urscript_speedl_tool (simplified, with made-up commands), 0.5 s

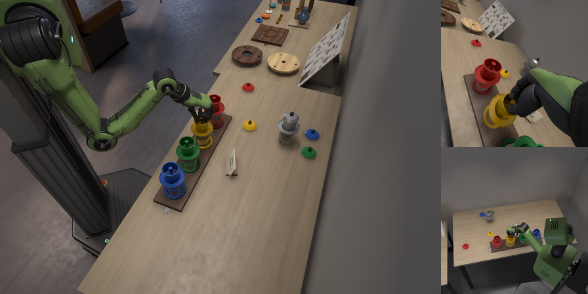R -73 745 757, 0 100 0, 96 0 26, 11, tips 15 34 125, 24 61 126, 7 60 125, -10 43 57. Base. Camera 900, 0 77 64, 100 0 0

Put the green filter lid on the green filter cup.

speedl(in_tool([0.000, 0.000, -0.024, 0.00, 0.00, 0.00]), a=5)
rq_move(221)
set_thumb([0.000, 0.000, 0.000])
set_index([0.000, 0.000, 0.000])
set_middle([0.000, 0.000, 0.000])
set_ring([0.000, -0.005, 0.017])
set_base([0.000, 0.000, 0.000])
